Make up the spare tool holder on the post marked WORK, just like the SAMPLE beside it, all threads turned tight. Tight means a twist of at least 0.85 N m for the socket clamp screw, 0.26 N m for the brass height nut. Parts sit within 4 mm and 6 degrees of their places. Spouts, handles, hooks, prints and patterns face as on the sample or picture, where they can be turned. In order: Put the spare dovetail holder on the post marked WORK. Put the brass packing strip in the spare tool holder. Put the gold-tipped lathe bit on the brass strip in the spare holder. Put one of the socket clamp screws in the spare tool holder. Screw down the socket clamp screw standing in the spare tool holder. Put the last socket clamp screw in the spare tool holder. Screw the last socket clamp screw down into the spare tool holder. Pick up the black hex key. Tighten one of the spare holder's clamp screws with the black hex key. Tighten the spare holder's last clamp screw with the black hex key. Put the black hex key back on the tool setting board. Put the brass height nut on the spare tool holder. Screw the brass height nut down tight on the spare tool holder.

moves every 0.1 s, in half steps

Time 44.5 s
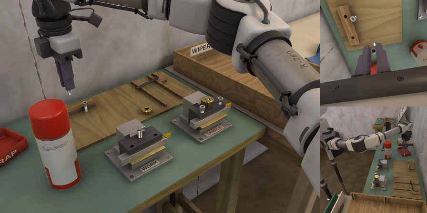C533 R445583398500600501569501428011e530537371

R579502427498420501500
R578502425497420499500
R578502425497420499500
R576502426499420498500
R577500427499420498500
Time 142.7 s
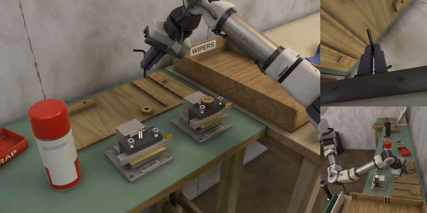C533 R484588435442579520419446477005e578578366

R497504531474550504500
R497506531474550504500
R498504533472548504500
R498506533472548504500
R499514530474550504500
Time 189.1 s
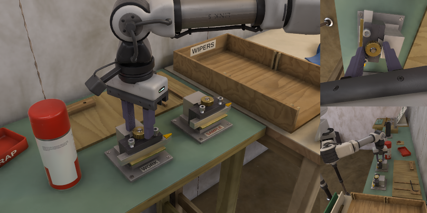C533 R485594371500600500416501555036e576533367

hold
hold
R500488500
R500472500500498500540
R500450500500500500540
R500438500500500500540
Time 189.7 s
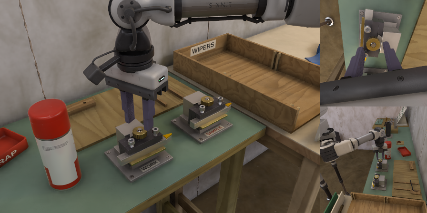C533 R485587371500600500416500555036e576530367

R499440498500500500540
R500452500500500500538
R500474500
R500490500
hold
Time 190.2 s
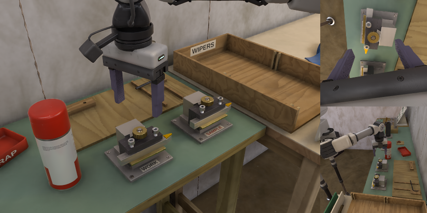C533 R485579371500600500416500555079e575526365

hold
hold
hold
hold
hold
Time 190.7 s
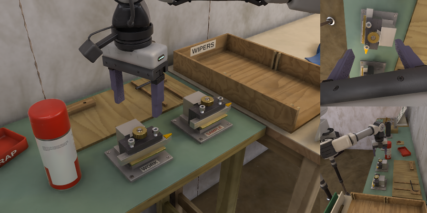C533 R485579371500600500416500555079e575526365

hold
hold
hold
hold
hold
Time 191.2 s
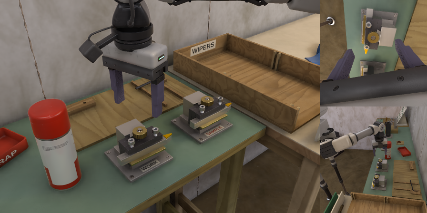C533 R485579371500600500416500555079e575526365

done
